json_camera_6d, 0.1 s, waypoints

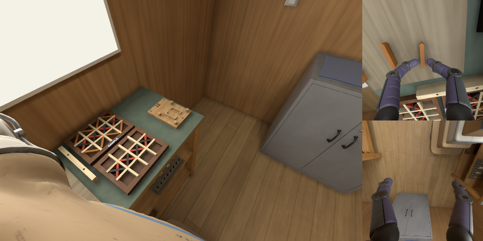R 451 274 222, 0 66 75, -85 -39 34, 126, tips 0 -74 146, 0 74 147. L -477 285 599, 0 66 75, -67 -56 49, 17, tips 0 17 146, 0 -17 147. Base. Head 31 49. Camera 691, 0 -66 -75
{"right": {"position": [0.451, 0.274, 0.222], "rotation": [-0.522, 0.641, -0.563, -0.853, -0.394, 0.343], "gripper": 0.126, "thumb": [0.000, -0.074, 0.146], "index": [0.000, 0.074, 0.147]}, "left": {"position": [-0.477, 0.285, 0.599], "rotation": [-0.742, 0.504, -0.442, -0.670, -0.555, 0.492], "gripper": 0.017, "thumb": [0.000, 0.017, 0.146], "index": [0.000, -0.017, 0.147]}, "base": [0.000, 0.000, 0.000], "head": [0.549, 0.851]}

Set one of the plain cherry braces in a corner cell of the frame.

{"right": {"position": [0.451, 0.274, 0.222], "rotation": [-0.522, 0.642, -0.562, -0.853, -0.394, 0.342], "gripper": 0.126, "thumb": [0.000, -0.074, 0.146], "index": [0.000, 0.074, 0.147]}, "left": {"position": [-0.480, 0.287, 0.598], "rotation": [-0.748, 0.498, -0.438, -0.663, -0.562, 0.494], "gripper": 0.017, "thumb": [0.000, 0.017, 0.146], "index": [0.000, -0.017, 0.146]}, "base": [0.000, 0.000, -0.001], "head": [0.538, 0.851]}
